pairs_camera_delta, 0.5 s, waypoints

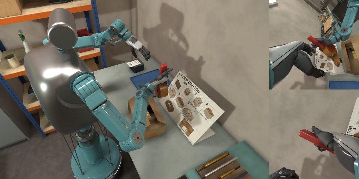R 160 -145 980, 8 -98 16, 99 6 -9, 0, tips 65 96 79, 22 46 79, 5 46 71. L 41 -197 1019, 36 61 70, -74 -27 61, 74, tips 15 -2 124, 22 -91 125, 4 -91 125. Base. Camera 1795, -2 -72 -70

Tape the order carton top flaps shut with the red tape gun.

R: position x=+42 y=+104 z=-60 rotation rx=+2.0 ry=+8.5 rz=-0.4 thumb thumb_x=-1 thumb_y=+0 thumb_z=+1 index index_x=+0 index_y=-2 index_z=-7 middle middle_x=+0 middle_y=+0 middle_z=-7 | L: position x=+7 y=+76 z=+23 rotation rx=-17.8 ry=-16.7 rz=-4.0 grip=+1 thumb thumb_x=+0 thumb_y=+1 thumb_z=+0 index index_x=+0 index_y=+0 index_z=+0 middle middle_x=+0 middle_y=+1 middle_z=+0 | base forward=+0 left=+0 turn_left=+0.0
